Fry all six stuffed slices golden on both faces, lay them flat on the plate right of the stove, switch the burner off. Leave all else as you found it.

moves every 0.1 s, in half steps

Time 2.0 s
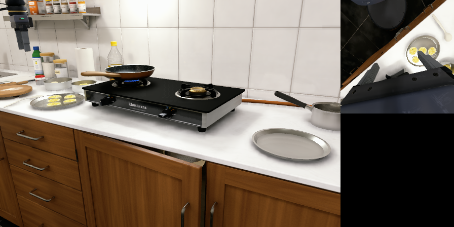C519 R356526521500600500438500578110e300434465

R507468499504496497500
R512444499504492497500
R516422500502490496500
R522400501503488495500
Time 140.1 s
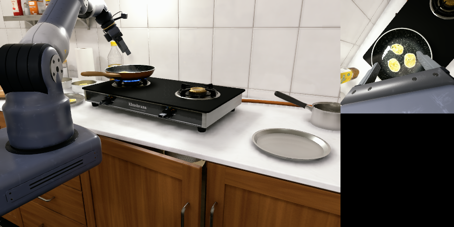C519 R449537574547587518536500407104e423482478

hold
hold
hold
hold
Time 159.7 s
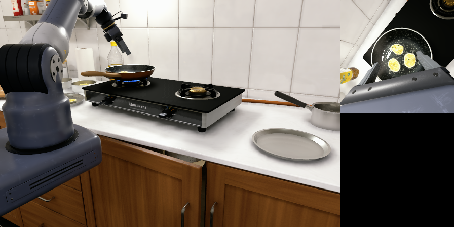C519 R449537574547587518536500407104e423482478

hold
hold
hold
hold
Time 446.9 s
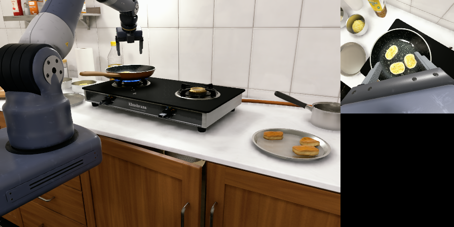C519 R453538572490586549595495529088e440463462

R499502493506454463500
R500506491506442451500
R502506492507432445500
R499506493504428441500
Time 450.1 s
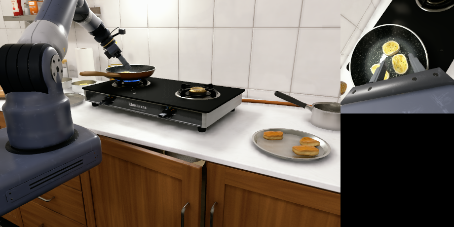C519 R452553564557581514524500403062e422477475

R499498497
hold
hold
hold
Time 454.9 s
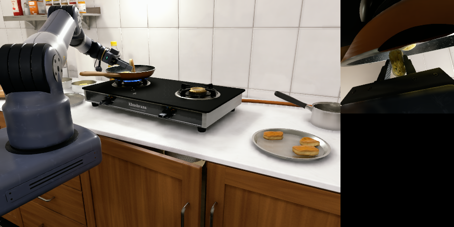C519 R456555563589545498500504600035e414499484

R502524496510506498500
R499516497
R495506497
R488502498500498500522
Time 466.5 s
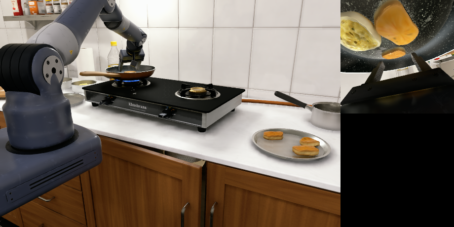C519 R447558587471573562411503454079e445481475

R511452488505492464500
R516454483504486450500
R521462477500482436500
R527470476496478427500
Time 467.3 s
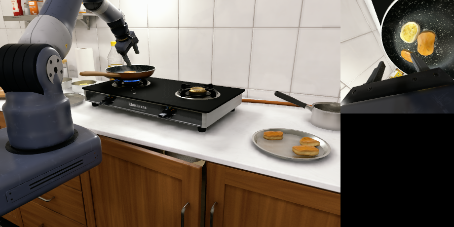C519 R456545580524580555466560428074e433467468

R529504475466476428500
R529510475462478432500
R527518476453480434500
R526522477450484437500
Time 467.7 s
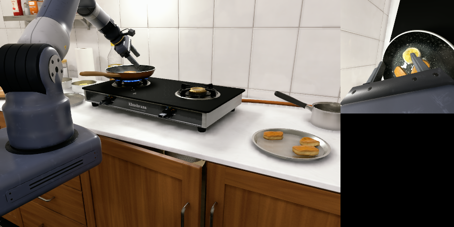C519 R462548575556573539510541410074e427473472

R521520482452490450500
R516518483457494461500
R512514486468498474500
R507510490477500483500
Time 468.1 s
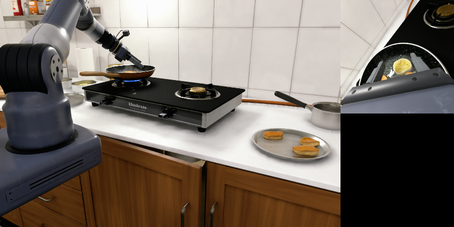C519 R466552572575562522523506403074e423484479

R503504495489500492500
hold
hold
R502498496
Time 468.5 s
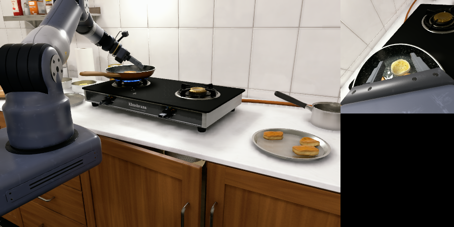C519 R466553571578560519524500403074e423487480

hold
hold
hold
hold
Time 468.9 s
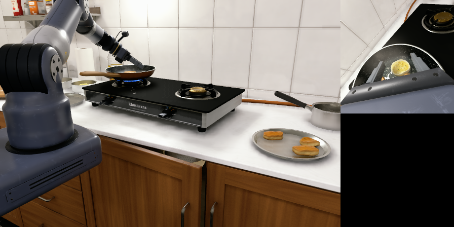C519 R466553571578560519523500403074e423487480

hold
R501504498
R501514498
R502524501
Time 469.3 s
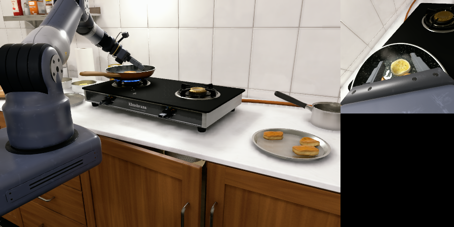C519 R466554572578560519523500403074e423488481

R502530501
R503534499
R501532498
R501522498
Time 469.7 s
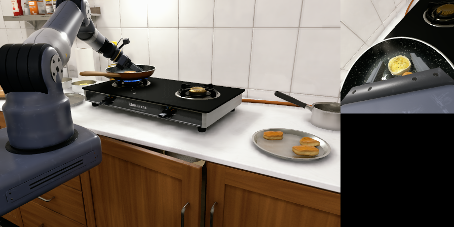C519 R467562572578560519523500403074e423492482

R501512498
R501504498
hold
hold
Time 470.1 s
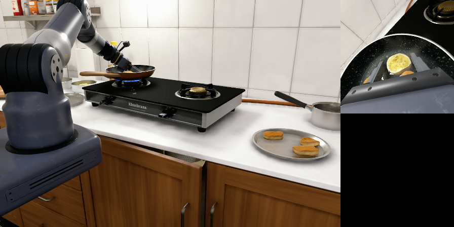C519 R467564572578560519523500403074e423493483

R499498497500500500469
hold
hold
hold
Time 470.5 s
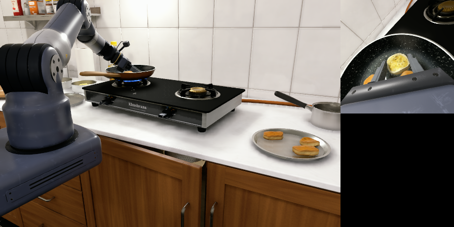C519 R467564572578560519523500403053e423494483

hold
hold
hold
hold
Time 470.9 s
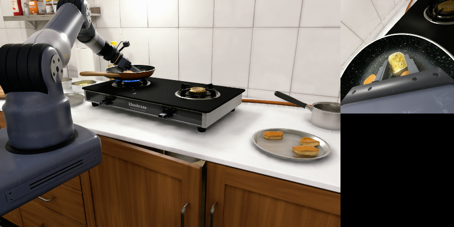C519 R467564572578560519523500403043e423494483

hold
R502490496
R500480496
R500468496502502501500
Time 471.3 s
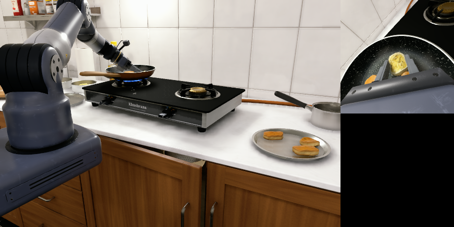C519 R467562572578560519523500403043e423492483

R501460498508506502500
R502460501525516509500
R503466504543528514500
R503470506560542519500
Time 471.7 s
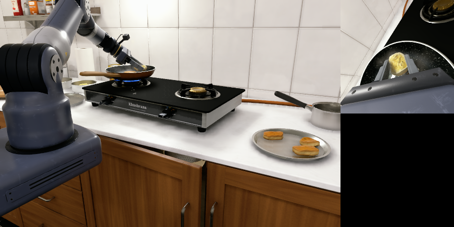C519 R467554573577561520511519402043e423488481

R503476506573552525500
R503476506579558531500
R504476509579560531500
R504480509578562532500
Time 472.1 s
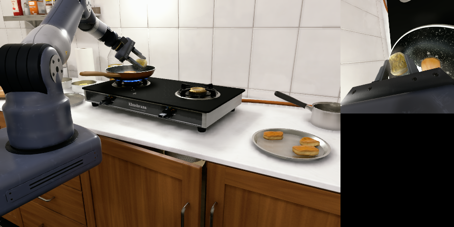C519 R468549575573564524464566434043e425485479

R504484509576562532500
R504492509575564533500
R504504509574564535500
R504512509573566537500
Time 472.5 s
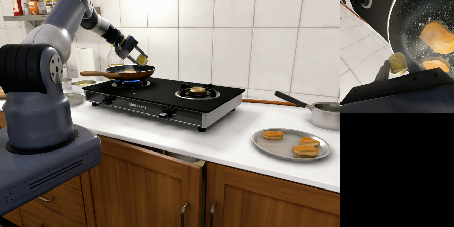C519 R468548578568567528429571502043e427485479

R502516508572564536500
R504518509571566538500
R505520507568566538500
R505522507561560535500
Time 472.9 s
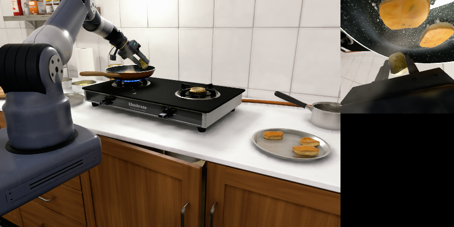C519 R469553581564570531432531567043e428487480

R502524505550552529500
R501528503534534521500
R502530501517518511500
R501526498507508504500
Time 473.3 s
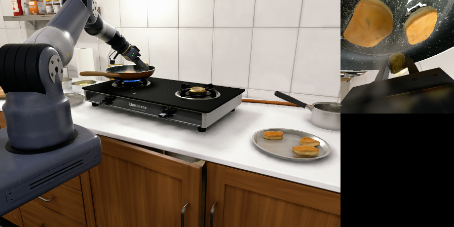C519 R470559582561572533452501588043e429490481

R499516497
R494506494
R490500490500498500526
R486498488
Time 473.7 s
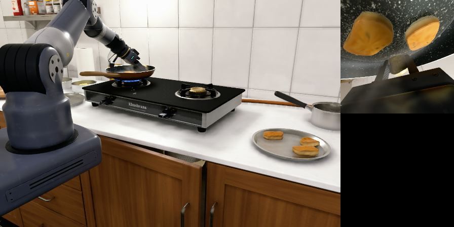C519 R468562581561572533452500588044e429490481

R487498491
R490498493
hold
R498498495
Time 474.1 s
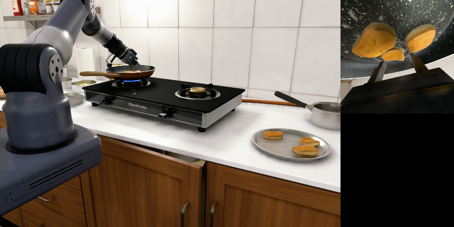C519 R466562580561572534452500588069e428488481

hold
hold
hold
hold
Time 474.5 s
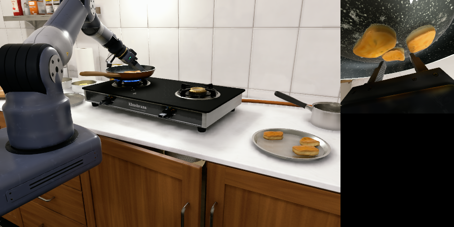C519 R466562580561572533452500588069e428488481

hold
R501496498
R501488498
R500476496498498499535
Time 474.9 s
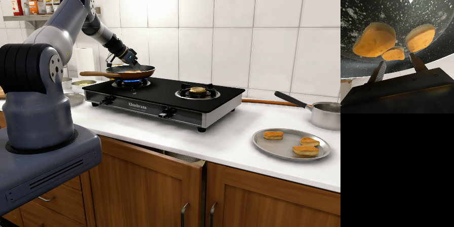C519 R466561580561572533452500588069e428488481

R498464495492490498500
R496456495483480493500
R492452494473464488500
R489452492461448484500
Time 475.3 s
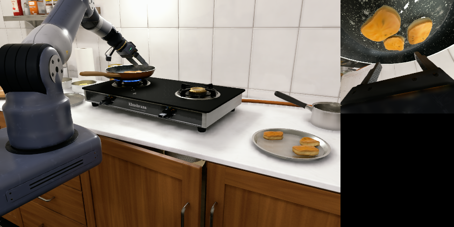C519 R465553580560573534439514578099e427483478

R488458489452436479500
R488466489447430476500
R485472490446424474500
R485478490446422474500
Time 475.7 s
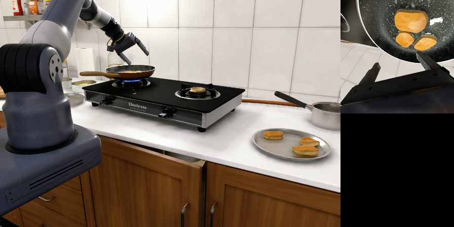C519 R462545578555576535416548526104e427477475

R483482489446422474500
R485486490449422473500
R485488490451420474500
R485488490452420475500
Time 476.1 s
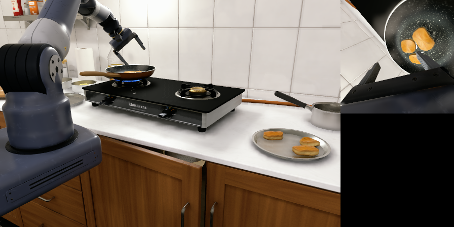C519 R458542576549580536433560457104e427473472

R485488490453420473500
R485488490453418473500
R483488489455416474500
R486490488456416472500
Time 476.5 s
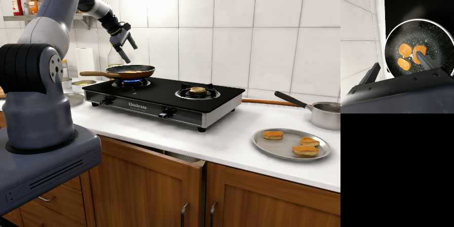C519 R455540575543583536487545411104e427471470

R485490490458416473500
R485488490460418474500
R487488491465426477500
R489492492472436480500
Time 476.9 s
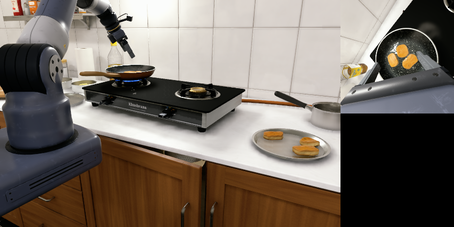C519 R452538573538586535549513414104e427469469

R492494494481454485500
R497494494487472491500
R497496496493486496500
hold
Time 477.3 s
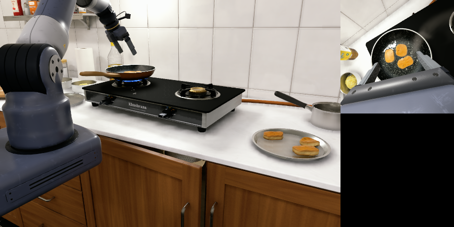C519 R450537573536587534569500428104e427468469

hold
hold
hold
hold
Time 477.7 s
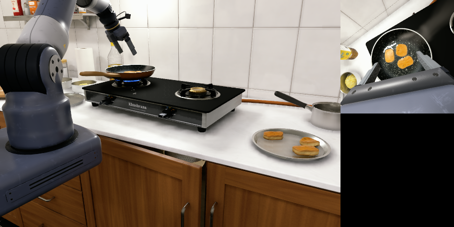C519 R450537573536587534569500428104e427468469

hold
hold
hold
hold
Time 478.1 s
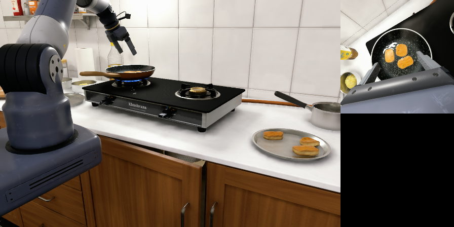C519 R450537573536587534569500428104e427468469

hold
hold
hold
hold
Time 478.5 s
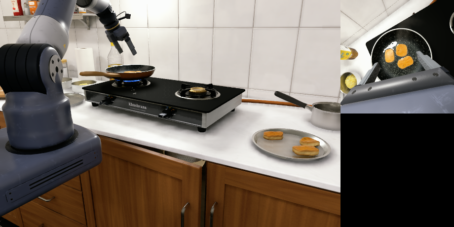C519 R450537573536587534569500428104e427468469

hold
hold
hold
hold
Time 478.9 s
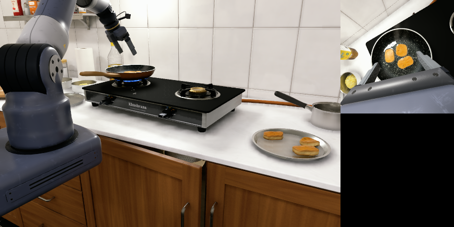C519 R450537573536587534569500428104e427468469

hold
hold
hold
hold
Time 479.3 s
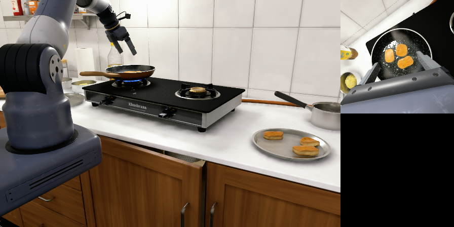C519 R450537573536587534569500428104e427468469

hold
hold
hold
hold
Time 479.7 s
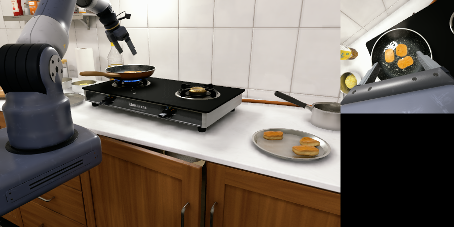C519 R450537573536587534569500428104e427468469

hold
hold
hold
hold
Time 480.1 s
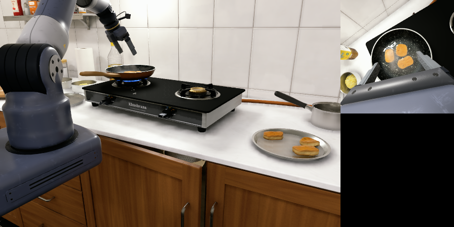C519 R450537573536587534569500428104e427468469

hold
hold
hold
hold
